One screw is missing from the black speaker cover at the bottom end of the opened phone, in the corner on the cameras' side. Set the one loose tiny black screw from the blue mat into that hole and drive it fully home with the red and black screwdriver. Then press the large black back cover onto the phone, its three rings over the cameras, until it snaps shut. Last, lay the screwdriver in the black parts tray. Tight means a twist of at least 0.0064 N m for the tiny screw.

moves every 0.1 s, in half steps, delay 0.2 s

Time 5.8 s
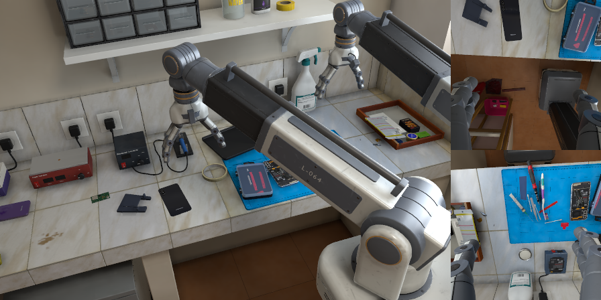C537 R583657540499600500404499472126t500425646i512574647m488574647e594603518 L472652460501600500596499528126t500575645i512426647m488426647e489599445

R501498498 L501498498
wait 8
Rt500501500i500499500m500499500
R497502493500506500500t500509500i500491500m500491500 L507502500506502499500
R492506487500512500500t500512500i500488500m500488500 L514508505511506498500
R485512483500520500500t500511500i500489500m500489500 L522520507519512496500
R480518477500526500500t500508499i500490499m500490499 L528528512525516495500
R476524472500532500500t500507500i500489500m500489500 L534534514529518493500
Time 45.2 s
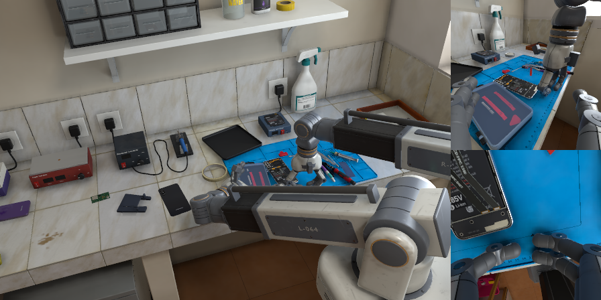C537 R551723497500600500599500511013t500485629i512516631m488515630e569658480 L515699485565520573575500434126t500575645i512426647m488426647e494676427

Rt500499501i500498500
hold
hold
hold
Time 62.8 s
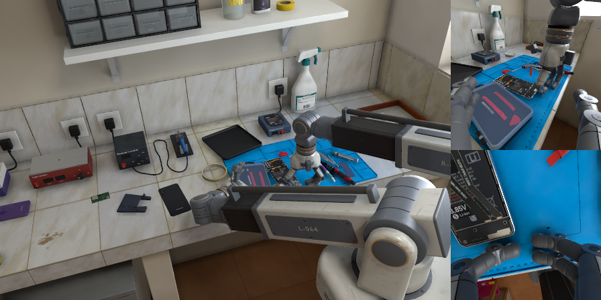C537 R550723499500600500599500511013t500485630i512515630m488515630e568658482 L515699485565520573575500434126t500575645i512426647m488426647e494676427

hold
Rt500499500
hold
hold
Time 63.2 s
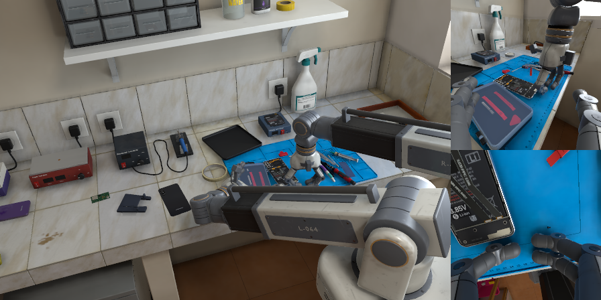C537 R550723499500600500599500511013t500485630i512515630m488515630e568658482 L515699485565520573575500434126t500575645i512426647m488426647e494676427

hold
hold
hold
hold
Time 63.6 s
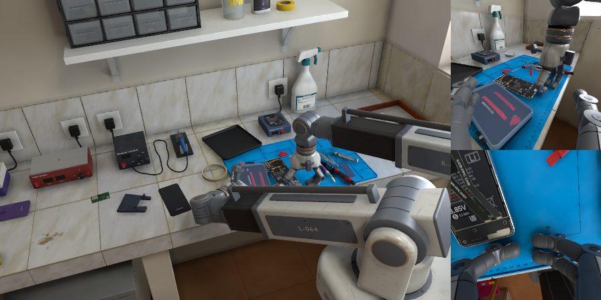C537 R550723499500600500599500511013t500484629i512515630m488515630e568658482 L515699485565520573575500434126t500575645i512426647m488426647e494676427

hold
hold
hold
hold
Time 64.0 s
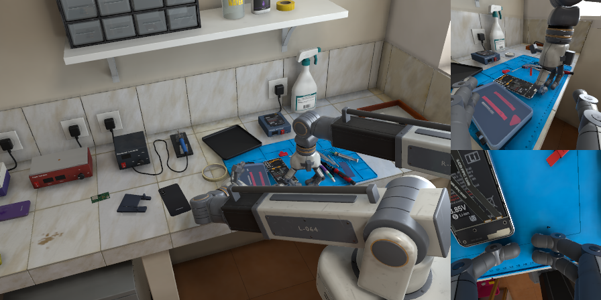C537 R550723499500600500599500511013t500484629i512515630m488515630e568658482 L515699485565520573575500434126t500575645i512426647m488426647e494676427

hold
hold
hold
hold
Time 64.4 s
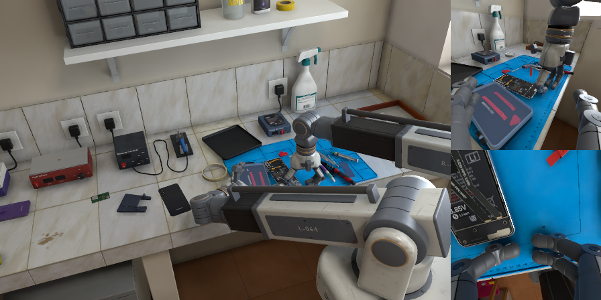C537 R550723499500600500599500511013t500484629i512515630m488515630e568658482 L515699485565520573575500434126t500575645i512426647m488426647e494676427

hold
hold
hold
hold
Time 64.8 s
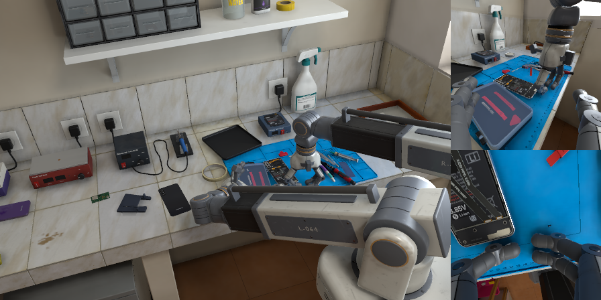C537 R550723499500600500599500511013t500484629i512515630m488515630e568658482 L515699485565520573575500434126t500575645i512426647m488426647e494676427

Rt500500501
hold
hold
hold
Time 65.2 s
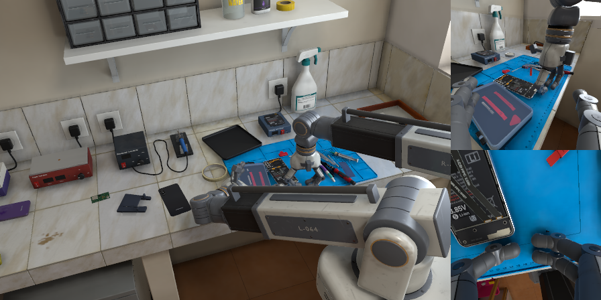C537 R550723499500600500599500511013t500484629i512515630m488515630e568658482 L515699485565520573575500434126t500575645i512426647m488426647e494676427

hold
hold
hold
hold
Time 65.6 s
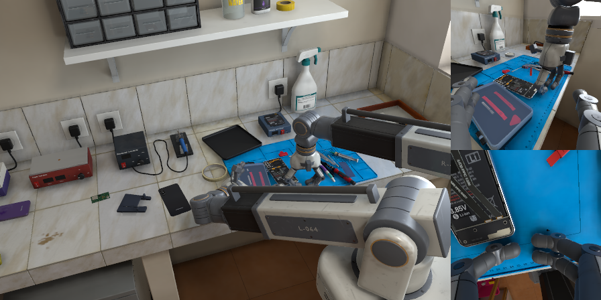C537 R550723499500600500599500511013t500485630i512515630m488515630e568658482 L515699485565520573575500434126t500575645i512426647m488426647e494676427

hold
hold
Rt500499500
hold
